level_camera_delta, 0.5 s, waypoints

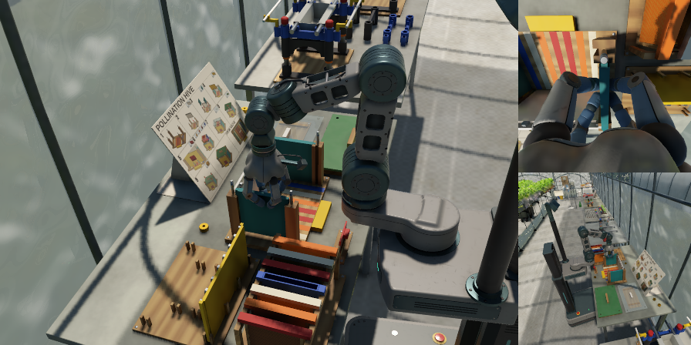R -42 909 1022, 0 100 0, -91 0 -42, 18, tips 0 -19 156, 18 0 156, 0 18 156, -18 0 156. Base. Camera 1061, -4 62 78, 100 7 0

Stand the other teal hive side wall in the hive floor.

R501517500500500500517t500490501i512500501m500512501r490500501 B500500500
